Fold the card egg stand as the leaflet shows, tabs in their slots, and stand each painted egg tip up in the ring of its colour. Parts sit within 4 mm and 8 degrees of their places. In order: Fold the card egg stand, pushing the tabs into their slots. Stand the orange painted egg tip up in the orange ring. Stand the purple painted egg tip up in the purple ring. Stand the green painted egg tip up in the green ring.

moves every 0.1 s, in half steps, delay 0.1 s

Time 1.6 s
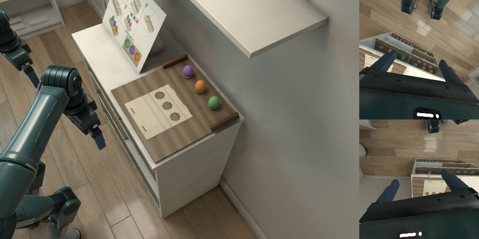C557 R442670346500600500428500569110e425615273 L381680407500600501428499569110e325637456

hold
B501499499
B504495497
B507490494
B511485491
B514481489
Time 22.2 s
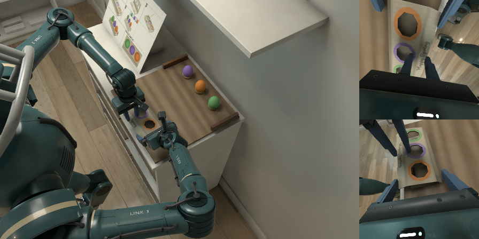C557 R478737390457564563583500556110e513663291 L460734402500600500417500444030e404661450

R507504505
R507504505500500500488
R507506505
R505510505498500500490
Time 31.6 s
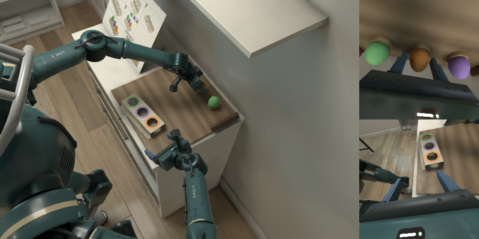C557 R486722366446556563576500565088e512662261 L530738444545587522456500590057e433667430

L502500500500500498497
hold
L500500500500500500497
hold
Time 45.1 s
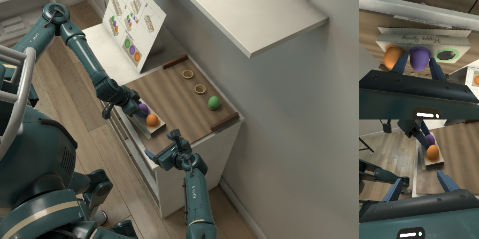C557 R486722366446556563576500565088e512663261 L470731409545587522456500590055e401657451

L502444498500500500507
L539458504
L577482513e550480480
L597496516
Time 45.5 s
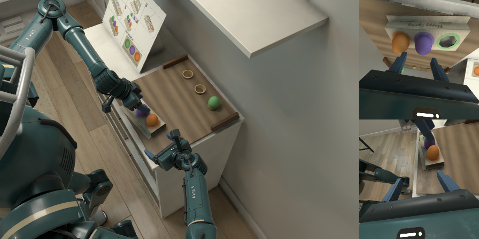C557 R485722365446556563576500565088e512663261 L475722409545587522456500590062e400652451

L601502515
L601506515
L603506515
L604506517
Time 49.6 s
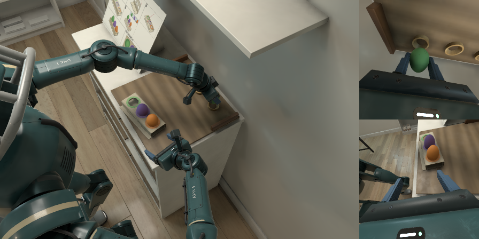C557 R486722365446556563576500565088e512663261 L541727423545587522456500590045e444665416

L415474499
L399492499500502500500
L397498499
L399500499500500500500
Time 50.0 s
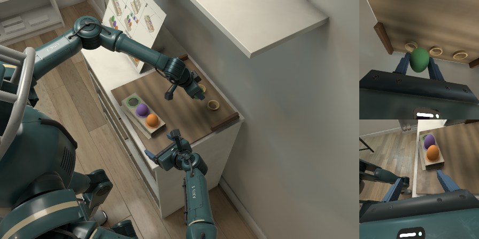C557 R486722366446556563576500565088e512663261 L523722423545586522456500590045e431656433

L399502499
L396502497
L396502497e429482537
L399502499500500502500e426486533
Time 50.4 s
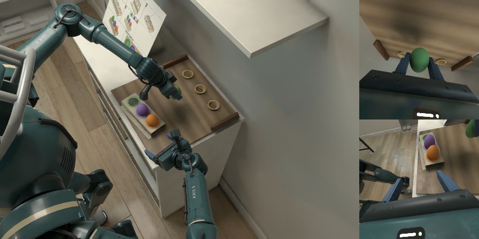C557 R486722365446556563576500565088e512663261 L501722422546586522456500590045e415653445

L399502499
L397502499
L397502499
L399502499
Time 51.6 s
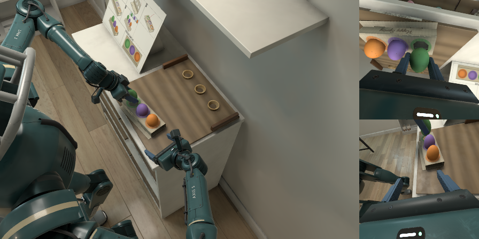C557 R486722365446556563576500565088e512663261 L460727422545587521456500590045e380656455

hold
hold
L502512500
L504526501
L502530502e514508498
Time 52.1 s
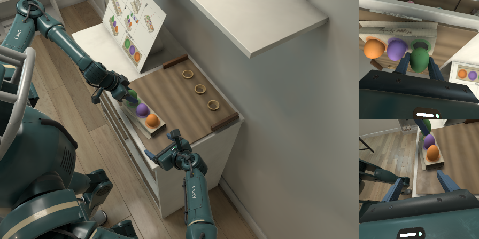C557 R486722365446556563576500565088e512663261 L460728422545587521456500590045e380656455

L500524500e512504498
L500516500502500500500
L500510500
hold
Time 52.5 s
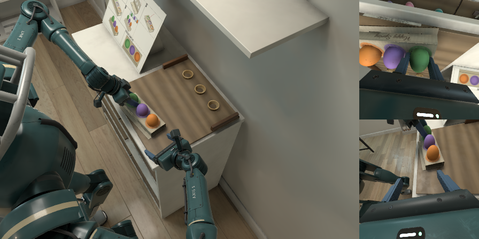C557 R486722365446556563576500565088e512663261 L460733422545587522456500590045e382657455

L500502500500500500510
hold
hold
hold
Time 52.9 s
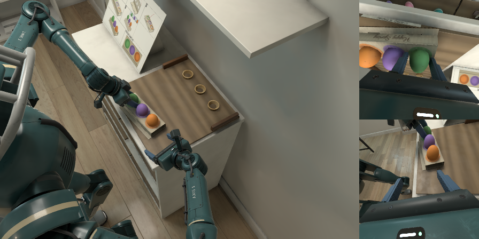C557 R486722366446556563576500565088e512663261 L460734422545587522456500590055e382658455

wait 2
L493482497
L489464496
L487446494
L487432494
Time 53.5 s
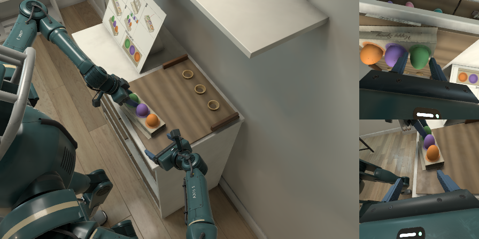C557 R486722366446556563576500565088e512663261 L459730421545587522456500590055e380656455

L485416494
L485408492
L489422492
L493446495
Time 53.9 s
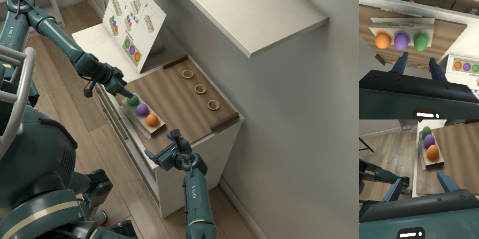C557 R486722365446556563576500565088e512663261 L456712420545586522456500590055e374650454

L496474499
L498492500e498490498
hold
hold
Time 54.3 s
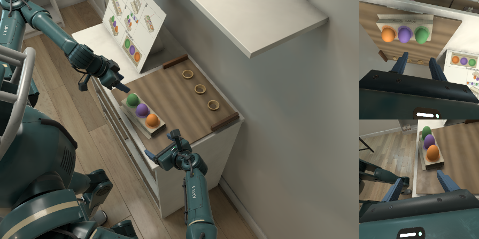C557 R486722365446556563576500565088e512663261 L455705419545587522456500590055e372647454

hold
hold
hold
hold
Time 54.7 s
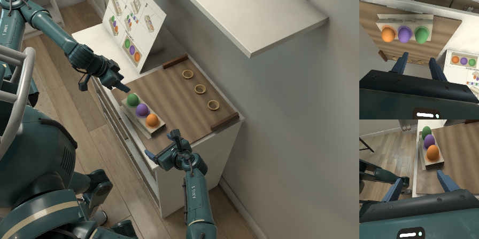C557 R486722365446556563576500565088e512663261 L455705419545587522456500590055e372647454

hold
hold
hold
hold
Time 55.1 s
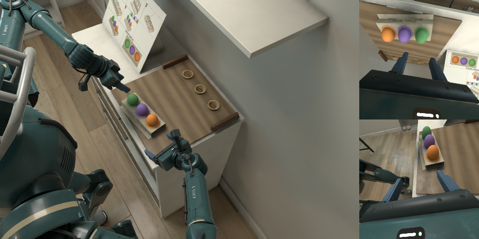C557 R486722365446556563576500565088e512663261 L455705419545587522456500590055e372647454

done
